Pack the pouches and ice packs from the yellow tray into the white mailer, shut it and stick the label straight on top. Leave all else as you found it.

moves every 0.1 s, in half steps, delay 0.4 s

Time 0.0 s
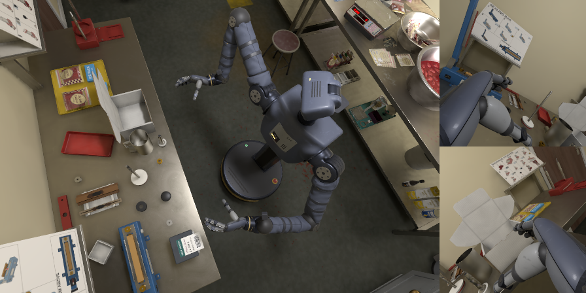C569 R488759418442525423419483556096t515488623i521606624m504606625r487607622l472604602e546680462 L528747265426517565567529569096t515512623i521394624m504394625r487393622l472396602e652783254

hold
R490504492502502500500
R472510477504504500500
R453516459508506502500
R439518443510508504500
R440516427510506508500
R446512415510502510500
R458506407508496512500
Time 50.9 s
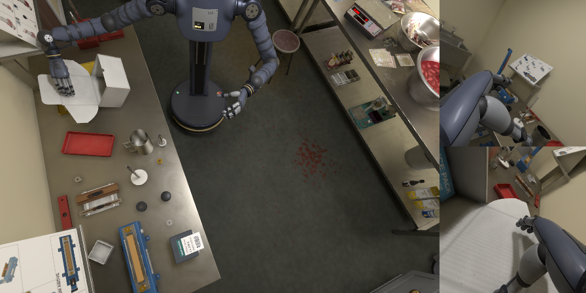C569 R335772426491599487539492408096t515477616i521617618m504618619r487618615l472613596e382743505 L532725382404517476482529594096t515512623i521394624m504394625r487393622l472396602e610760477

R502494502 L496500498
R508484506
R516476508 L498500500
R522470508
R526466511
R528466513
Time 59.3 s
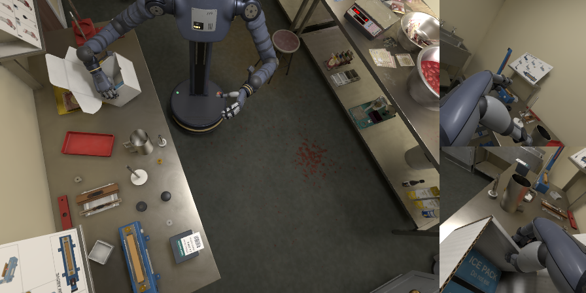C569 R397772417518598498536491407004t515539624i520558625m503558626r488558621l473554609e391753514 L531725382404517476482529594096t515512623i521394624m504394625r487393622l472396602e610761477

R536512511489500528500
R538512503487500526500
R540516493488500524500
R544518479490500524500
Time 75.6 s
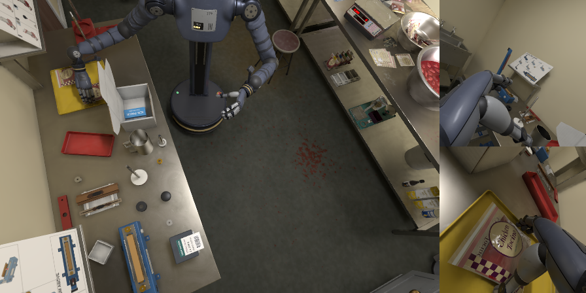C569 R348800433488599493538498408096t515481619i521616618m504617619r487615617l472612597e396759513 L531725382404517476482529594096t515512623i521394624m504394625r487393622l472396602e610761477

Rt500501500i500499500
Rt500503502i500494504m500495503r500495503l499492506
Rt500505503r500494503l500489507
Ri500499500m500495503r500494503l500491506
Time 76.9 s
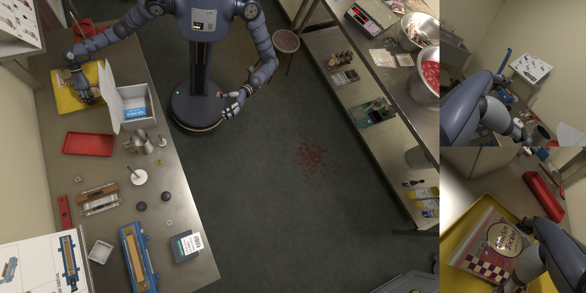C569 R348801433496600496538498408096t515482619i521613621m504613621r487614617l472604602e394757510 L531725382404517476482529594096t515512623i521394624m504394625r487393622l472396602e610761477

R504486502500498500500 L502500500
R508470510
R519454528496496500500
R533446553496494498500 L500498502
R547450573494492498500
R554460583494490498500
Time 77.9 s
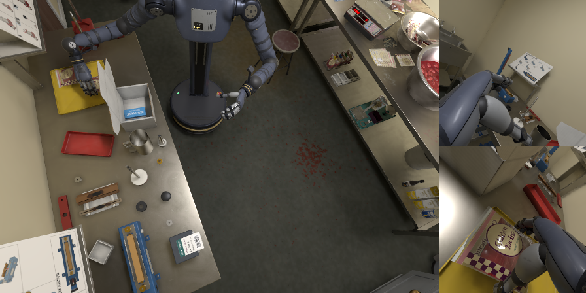C569 R356790445497600492543494410096t515486621i521611622m504611622r487614617l472603603e400758525 L531725382404517476482529594096t515512623i521394624m504394625r487393622l472396602e610761477

R570480579494488496500
R577476570494490494500
R585470548496494490500
R592466524500498486500e549490541
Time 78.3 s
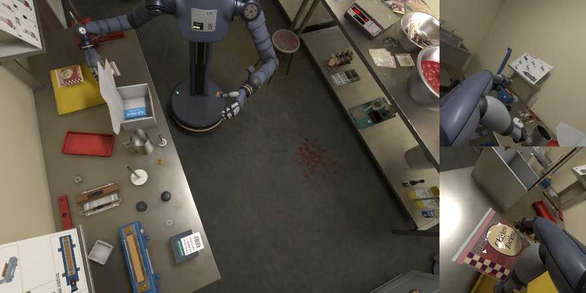C569 R370785463499599486551489415096t515486621i521610622m504610622r487614617l472603603e413760540 L531725382404517476482529594096t515512623i521394624m504394625r487393622l472396602e610761477

R592464490502502484500e523484532
R587462462504504482500e504492510
R577464440508508482500
R568466423508510484500
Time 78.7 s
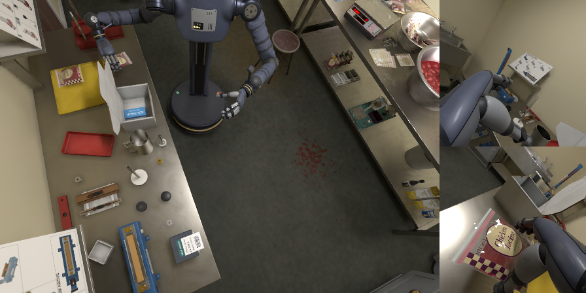C569 R387779475505598483555483418096t515486621i521609622m504610622r487615617l472603603e426760550 L531724382404517476482529594096t515512623i521394624m504394625r487393622l472396602e610761477

R560468415508510488500
R554470411508512490500
R546474407508512494500
R540476401508512500500e440514415
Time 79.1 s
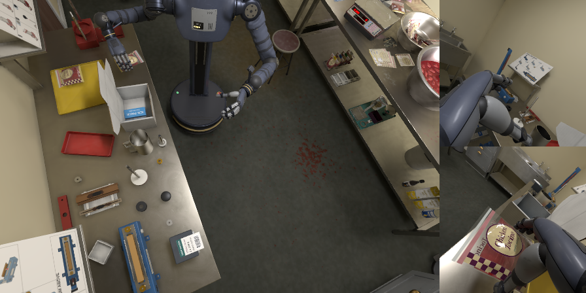C569 R405772466515598487549481415096t515486621i521609622m504610622r487615617l472603603e424760549 L531724382404517476482529594096t515512623i521394624m504394625r487393622l472396602e610761477

R530482397506514506500
R522488392506514510500
R512494392504514516500
R502498392502514520500
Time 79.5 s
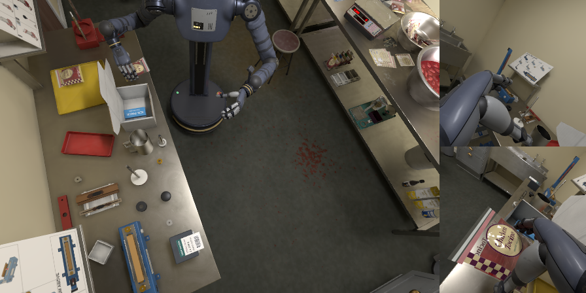C569 R416766447520598492541484410096t515486621i521609622m504610622r487615617l472603603e411762534 L531725382404517476482529594096t515512623i521394624m504394625r487393622l472396602e610761477

R498502396502514522500e464484397
R496508404502512522500e476486405
R498516424500510518500
R497520448498506512500
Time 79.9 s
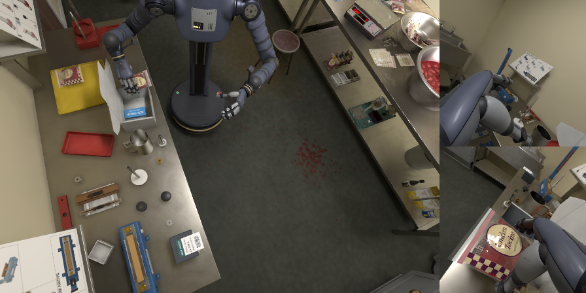C569 R419765425511599496533492406096t515486621i521609622m504610622r487615617l472603603e398760513 L531725382404517476482529594096t515512623i521394624m504394625r487393622l472396602e610761477

R499512474498504506500
hold
hold
R498498500
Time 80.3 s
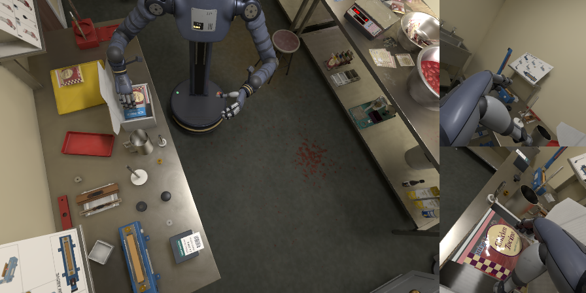C569 R418768407497600498526498403096t515487621i521609622m504610622r487615617l472603603e395758497 L531725382404517476482529594096t515512623i521394624m504394625r487393622l472396602e610761477

R498502498t500503501i498492503m501497501
R498520498
R498540498
R498560498
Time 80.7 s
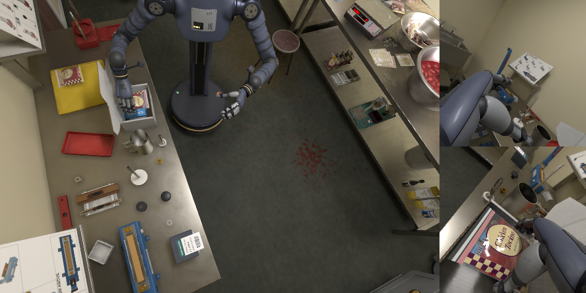C569 R418769405496600497524498403096t515487621i521609622m504610622r487615617l472603603e395758497 L531725382404517476482529594096t515512623i521394624m504394625r487393622l472396602e610761477

R498570500500502500500
R500574502i500494502m500498501
R500572502
R500558500
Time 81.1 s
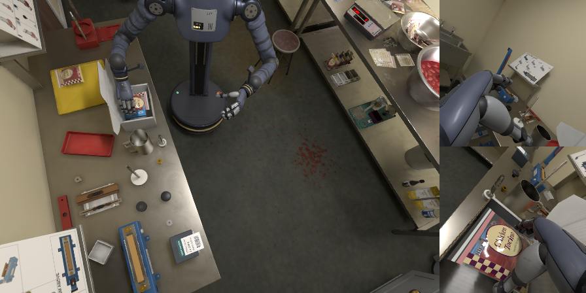C569 R417775404496600497524498403096t515486621i520608623m504609623r487615617l472603603e397760500 L531725382404517476482529594096t515512623i521394624m504394625r487393622l472396602e610760477

R502542500
R500528500
R500524502t499503501i500495502m500498500
Rt500501500i500498500m500499500
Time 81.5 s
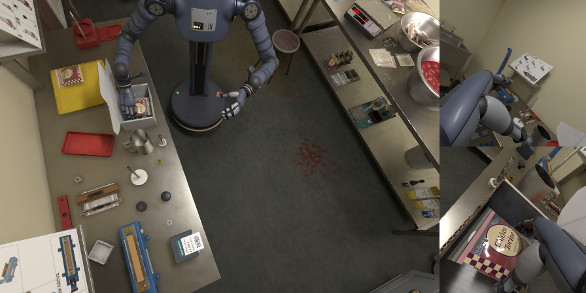C569 R417790404496600497524498403096t515486621i521609623m504609624r487615617l472603603e401764504 L531725382404517476482529594096t515512623i521394624m504394625r487393622l472396602e610760477

Rt500499500i500500499m500501500r500501499l500501499
R500502500t500498499i500502499m500502499r500503498l500502498
Rt500497498i500503499m500504498r500504497l500504497
Rt500496498i500504498m500505497r500505497l500505497
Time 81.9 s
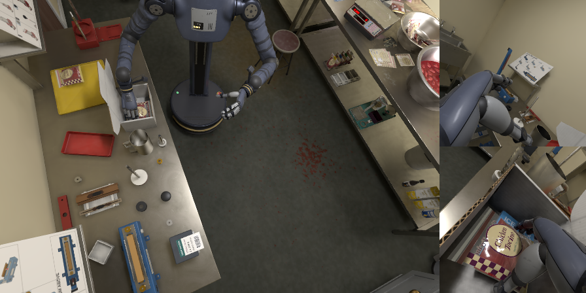C569 R417797404496600497524498403096t515485621i521610623m504609623r487615617l472603603e403765506 L531725382404517476482529594096t515512623i521394624m504394625r487393622l472396602e610760477

Rt503493496i500505496m500506496l500507495 L500500500
Rt499494497r500500501l500507495
Rt499498499r500498502
Rt498500500
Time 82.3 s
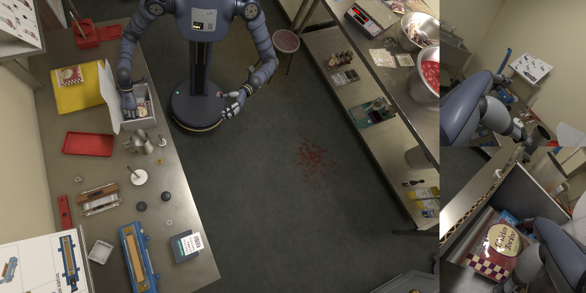C569 R417797404496600497524498403096t515482619i521613621m504612622r487618614l472606600e403765506 L531725382404517476482529594096t515512623i521394624m504394625r487393622l472396602e610761477

hold
hold
R500476500
R500450500
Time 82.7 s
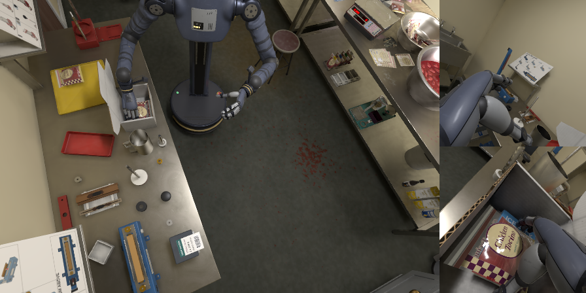C569 R417797404496600497524498403096t515477617i521617617m504617619r487619615l472614595e403765506 L531725382404517476482529594096t515512623i521394624m504394625r487393622l472396602e610760477

R500424500
R500410502e479484474
R500400510498496498500e474480477
R496402522496492496500e472476491
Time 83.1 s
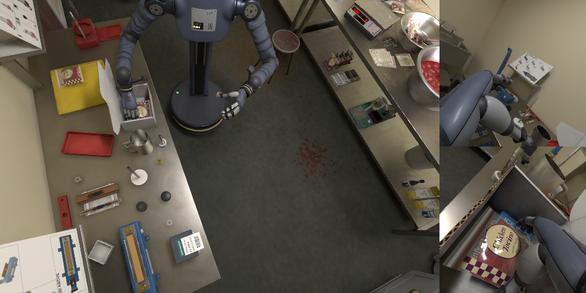C569 R417792404496600497524498403096t515477617i521617617m504617618r487618615l472614595e401764505 L531725382404517476482529594096t515512623i521394624m504394625r487393622l472396602e610760477

R493412546492486494500e478480524
R491424568488478490500e491490556
R488434584484474488500e506500574
R486440588482472490500e518506576
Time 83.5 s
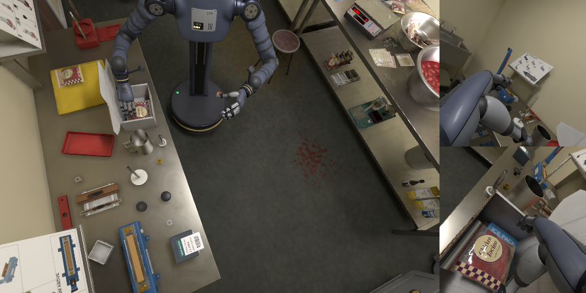C569 R417772406497600495526496404096t515477617i521617617m504617618r487618615l472614595e396759501 L531725382404517476482529594096t515512623i521394624m504394625r487393622l472396602e610761477

R484446590480472490500e529512573
R482450590480474490500e535514565
R472452587482478494500e533510553
R458452583482482496500e525506543
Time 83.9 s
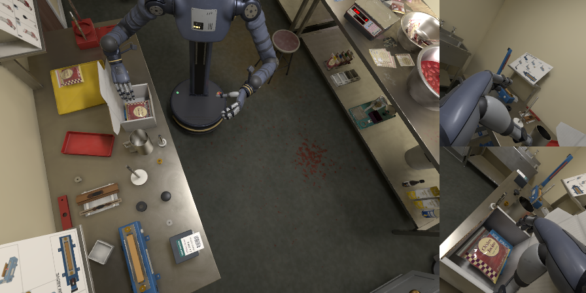C569 R415756422506598483542482411096t515477617i521617617m504617618r487618615l472614595e397759515 L531725382404517476482529594096t515512623i521394624m504394625r487393622l472396602e610760477

R442456577484488500500
R431462569486496502500
R419468556490504504500
R411476544492510506500
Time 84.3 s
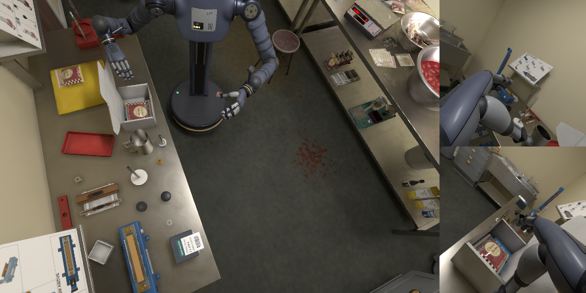C569 R410745440514594470555467423096t515477617i521617617m504617618r487618615l472614595e404761526 L531725382404517476482529594096t515512623i521394624m504394625r487393622l472396602e610760477

R403482534496514508500
R399490526498518508500
R398502518498520510500
R400516514500520514500
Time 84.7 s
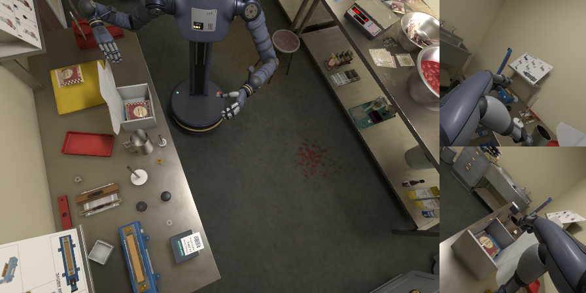C569 R394738453510591461555462426096t515477617i521617617m504617618r487618615l472614595e404760530 L531725382404517476482529594096t515512623i521394624m504394625r487393622l472396602e610761477

R402532512502518516500
R406544510502516516500
R412554506504512518500
R416560504504510520500
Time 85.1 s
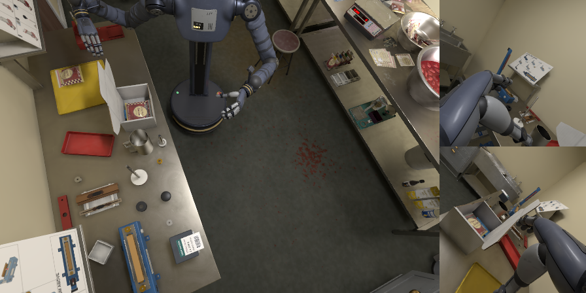C569 R373738457498591459548464420096t515477617i521617617m504617618r487618615l472614595e401757531 L531725382404517476482529594096t515512623i521394624m504394625r487393622l472396602e610761477

R420566502506510520500
R422570502506510520500
R426572500506508520500
R428576501506508520500
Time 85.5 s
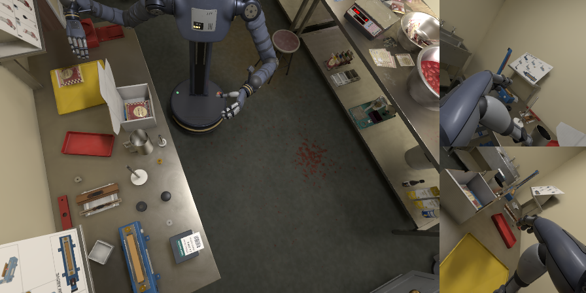C569 R353748459483591461544472415096t515477617i521617617m504617618r487618615l472614595e400756531 L531725382404517476482529594096t515512623i521394624m504394625r487393622l472396602e610761477

R430578501506506520500
R434580499508506520500
R438576499508504520500
R444572499508504518500
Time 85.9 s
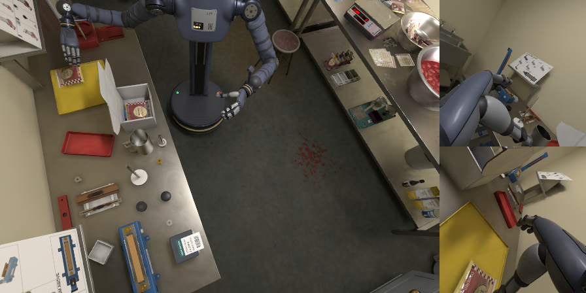C569 R336763460469589467542481411096t515477617i521617617m504617618r487618615l472614595e400757529 L531725382404517476482529594096t515512623i521394624m504394625r487393622l472396602e610761477

R456562499506504514500
R468546497504502512500
R482526500
R494508500
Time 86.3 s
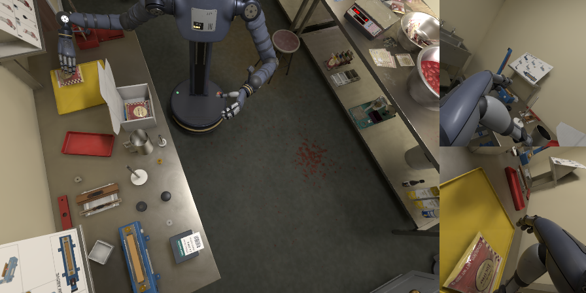C569 R323779461456586472541492409096t515477617i521617617m504617618r487618615l472614595e399757526 L531725382404517476482529594096t515512623i521394624m504394625r487393622l472396602e610761477

hold
hold
R500520498502502500500
R500542496
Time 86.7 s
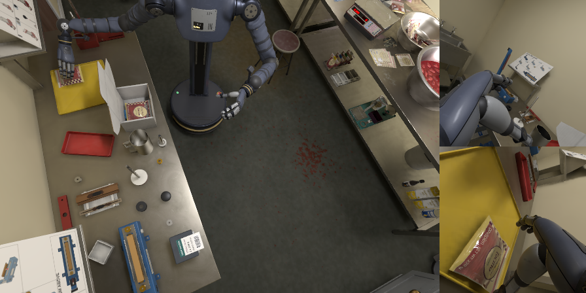C569 R318786461452584474541496409096t515477617i521617617m504617618r487618615l472614595e399757524 L531725382404517476482529594096t515512623i521394624m504394625r487393622l472396602e610761477

R500552496
R500546498
R502536500500500502500
R502526500
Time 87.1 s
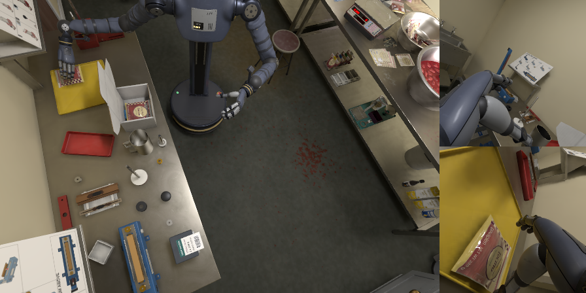C569 R318790460452584475540496409096t515477617i521617617m504617618r487618615l472614595e399758523 L531725382404517476482529594096t515512623i521394624m504394625r487393622l472396602e610761477

R500514500
R500504498
R504500492
R506500484
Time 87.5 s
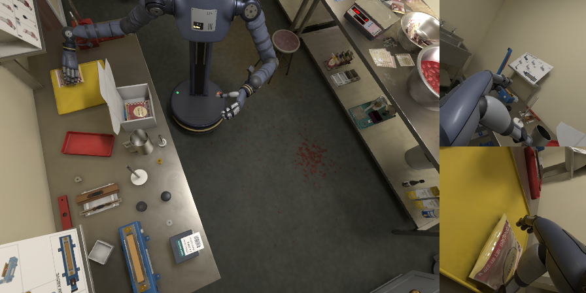C569 R318798460451584476540497408096t515477617i521617617m504617618r487618615l472614595e401760522 L531725382404517476482529594096t515512623i521394624m504394625r487393622l472396602e610761477

R508498480
R508498480
R506500488
R502502498
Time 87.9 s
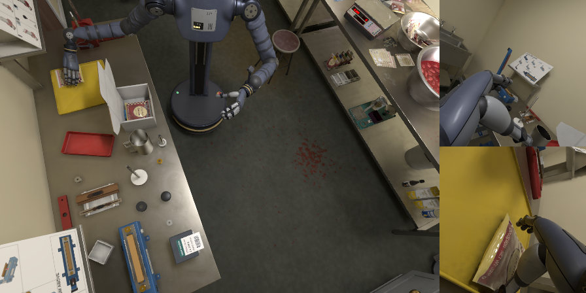C569 R318799458451584476540497408096t515477617i521617617m504617618r487618615l472614595e401761521 L531725382404517476482529594096t515512623i521394624m504394625r487393622l472396602e610761477

R498502508t501500500
R494502514
R494506512
R498508504
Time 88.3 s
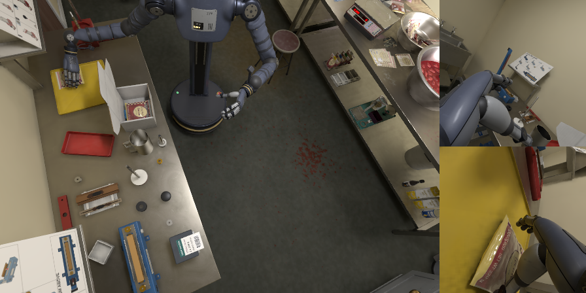C569 R319799455451584476540497408096t514477617i521617617m504617618r487618615l472614595e401761520 L531725382404517476482529594096t515512623i521394624m504394625r487393622l472396602e610761477

R500510500
R500508500
R500504500
hold
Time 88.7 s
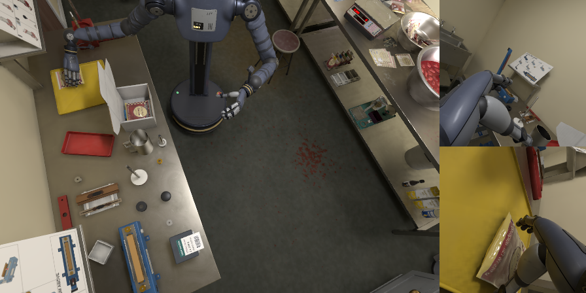C569 R319800458451584476540497408096t515476617i521617617m504617618r487618615l472614595e401761521 L531725382404517476482529594096t515512623i521394624m504394625r487393622l472396602e610761477

Rt500503502i500496503m500496503r500495503l500496503
Rt500511506i500489507m500489507r500489506l500490507
Rt500504501i500499500m500500499r500495503l500496503
Rt500507502i500498499m500502497
Rt500511503i500497500m500503497
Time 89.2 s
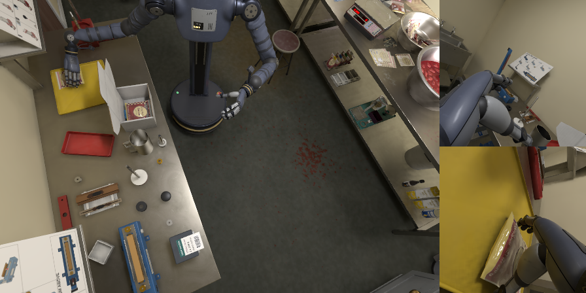C569 R319801457451584476540497408096t515476617i521617617m504617619r487618615l472614595e401761521 L531725382404517476482529594096t515512623i521394624m504394625r487393622l472396602e610761477

Ri500495501
Ri500494503m500499501
Rt501507502i499491504m500497501r500498501l500498501
R500500500t502507502m500497501
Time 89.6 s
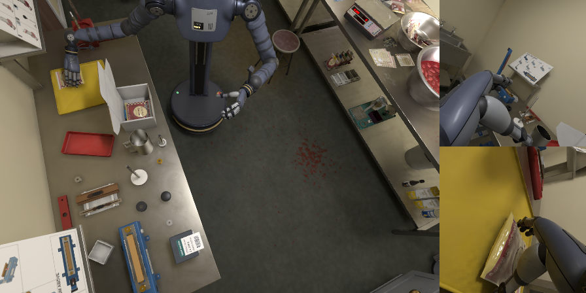C569 R319801458451584476540497408096t515480618i521616618m504615619r487612619l472609599e401761521 L531725382404517476482529594096t515512623i521394624m504394625r487393622l472396602e610761477

hold
Rt501508502i500492503m500498501
hold
hold
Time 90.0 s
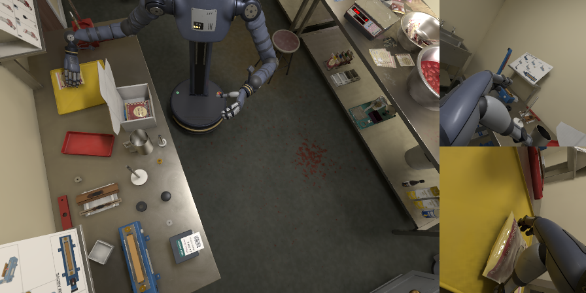C569 R319801457451584476540497408096t515482619i521615618m504614620r487611619l472608599e401761521 L531725382404517476482529594096t515512623i521394624m504394625r487393622l472396602e610761477

R506496500
R514490498t501505502i499492503m500498501l500500501
R532490499
R550492499
R562496499i499492503r500498501l500498501
R562498497
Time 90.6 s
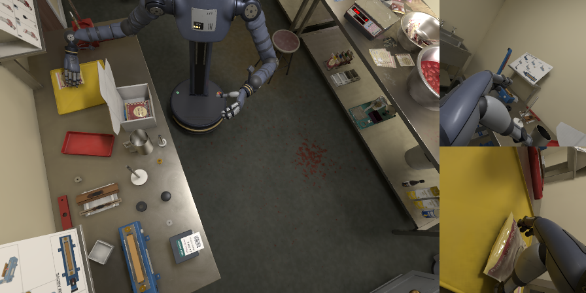C569 R319801458451584476540497408096t516486620i521614619m504612621r487610620l472607600e402762522 L531725382404517476482529594096t515512623i521394624m504394625r487393622l472396602e610761477

R552502497
R538504499i500494502m500499500
R520502500t500501500i500498501m500499500
Rt500498499i500501499m500501499r500502499l500501499
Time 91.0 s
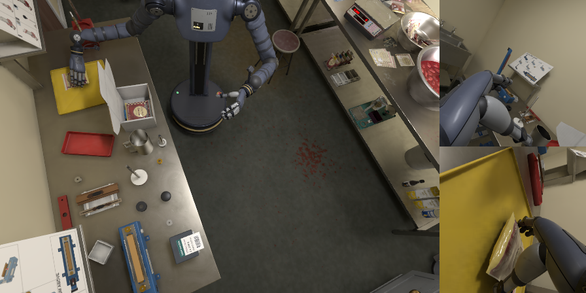C569 R330799457451584476540497408096t516485621i521613620m504610622r487609620l472606601e411766526 L531725382404517476482529594096t515512623i521394624m504394625r487393622l472396602e610761477

Rt500497498i500502498m500503498r500503498l500503498
R500500500t499496498i500504498m500505498r500505497l500504497
Rt497495498i500505497m500505497r500505497l500505497
Rt500493497i500505497m500505498r500509495l500507494
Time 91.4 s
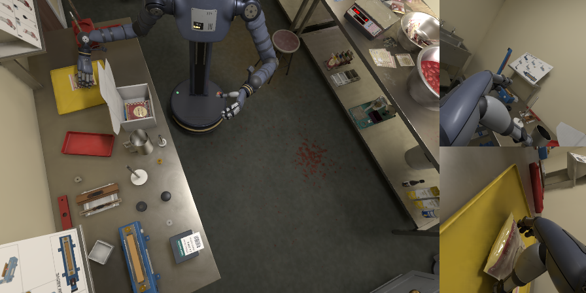C569 R337800457451584476540497408096t517486621i521613620m504610622r487608621l472606601e415767528 L531725382404517476482529594096t515512623i521394624m504394625r487393622l472396602e610761477

Rt500494497i500501499m500504498l500506495
Rt499496498m500503499
Rt499498498
hold
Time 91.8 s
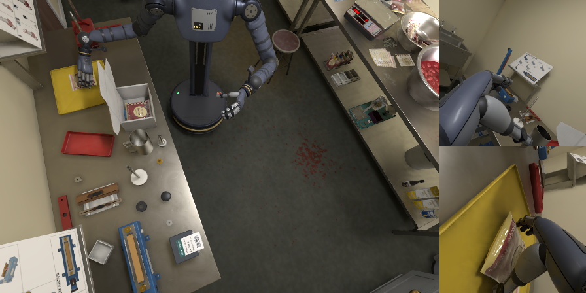C569 R337800457451584476540497408096t515480619i521618617m504615619r487614617l472611597e415767528 L531725382404517476482529594096t515512623i521394624m504394625r487393622l472396602e610761477

hold
hold
R498498500504500490500t500502501i500498501m500499501r500498501l499501499
R498498498508500480500t500503501i500499500m500499500
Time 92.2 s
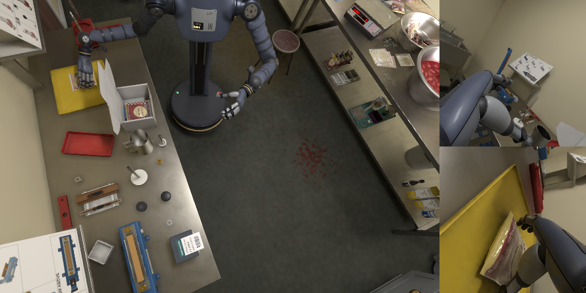C569 R337800457451584476540497408096t515475615i521618616m504619617r487620614l473614595e415767528 L531725382404517476482529594096t515512623i521394624m504394625r487393622l472396602e610761477

R496498496513502474500t500507503i500497501m500498500
R496498496515502472500t500510504i500496502m500497501r500497502l499499501
R496498496515500470500r500495503l500498501
R496498496515500470500
R496500496515500472500t501505502i500495502
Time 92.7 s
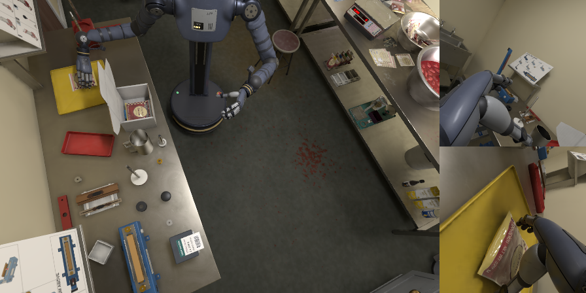C569 R337800456459589479540497408096t515477616i521617616m504618618r487618615l472613596e409765527 L531725382404517476482529594096t515512623i521394624m504394625r487393622l472396602e610761477

R496502496513500474500t501504502m500499501l499501499
R496504498510502480500t500501501i500497502r500499501l499501499
R498508500506502486500m500499501
R500508500504500494500t500499500i499499501m500500501
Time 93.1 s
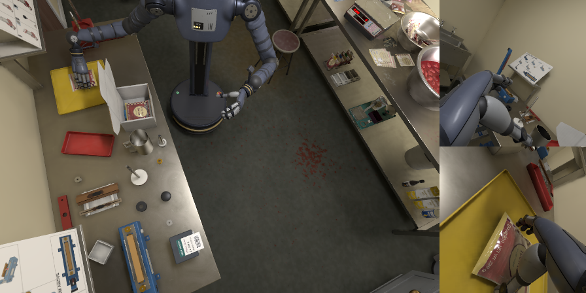C569 R337800456479597489539498408096t515482619i521617617m504615619r487614618l473608599e399759522 L531725382404517476482529594096t515512623i521394624m504394625r487393622l472396602e610761477

Rt500499499
Rt500498499i500499500
Rt501500500m500499500r501498501
Rt500505502i500497501m500498500
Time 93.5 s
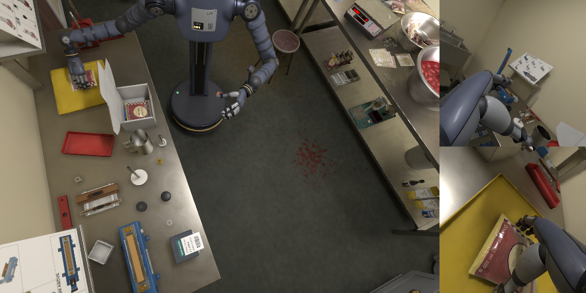C569 R337801456492600494538498407096t515481619i521616618m504616619r487613618l473606601e395756519 L531725382404517476482529594096t515512623i521394624m504394625r487393622l472396602e610761477

Rt500509503i500495502m500497500r500497501
Rr500496501
Rt500508503i500494503m500497501l499502499
hold
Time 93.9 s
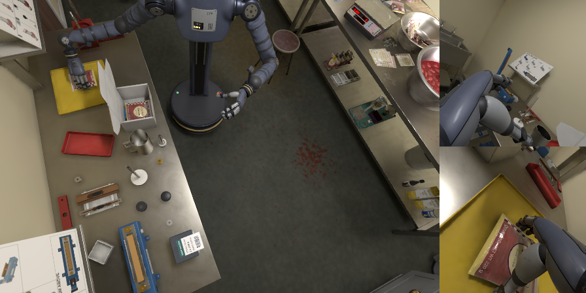C569 R337801456492600495538498408096t515481619i521616618m504615620r487614618l473606601e395756518 L531725382404517476482529594096t515512623i521394624m504394625r487393622l472396602e610761477

Rm500497501
R500500502t500508502m500497501r500498501
R502488504l500499500
R510472508498500498500m500497501
R528452521496498498500i500495502r500497501
R547444537496496496500t498505501m500496501r500496501e527512539
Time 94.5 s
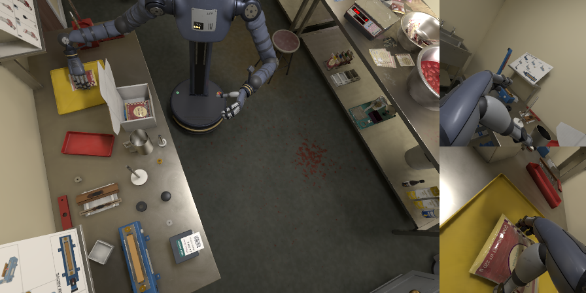C569 R337801456492600495538499408096t515482620i521614619m504614620r487612619l472608600e395756519 L531725382404517476482529594096t515512623i521394624m504394625r487393622l472396602e610761477

R563448551492494494500
R575460560492494492500
R581470566492494492500
R581476566490492492500
